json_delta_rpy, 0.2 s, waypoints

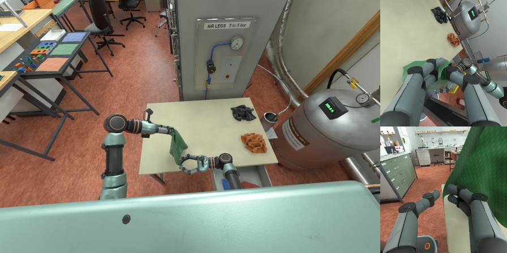R 324 26 922, 6 98 -18, 100 -6 0, 13, tips 0 -16 145, 12 15 147, -12 15 147. L 437 65 1102, 17 -78 -60, -54 -58 61, 0, tips 0 1 145, 12 -5 148, -12 -1 146. Base. Head -4 58. Camera 121 -4 1640, 53 -4 -85, -7 -100 0

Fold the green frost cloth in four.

{"right": {"position": {"x": 1.6, "y": -0.1, "z": 0.1}, "grip": 0.04, "thumb": {"thumb_x": 0.0, "thumb_y": 5.0, "thumb_z": 0.0}, "index": {"index_x": 0.0, "index_y": -5.0, "index_z": 0.0}, "middle": {"middle_x": 0.0, "middle_y": -5.0, "middle_z": 0.0}}, "left": {"position": {"x": 0.1, "y": 0.1, "z": 0.0}, "rotation": {"roll": 0.0, "pitch": 0.1, "yaw": 0.1}, "thumb": {"thumb_x": 0.0, "thumb_y": -22.7, "thumb_z": -14.7}, "index": {"index_x": 0.0, "index_y": 21.5, "index_z": -11.1}, "middle": {"middle_x": 0.0, "middle_y": 17.8, "middle_z": -10.3}}}
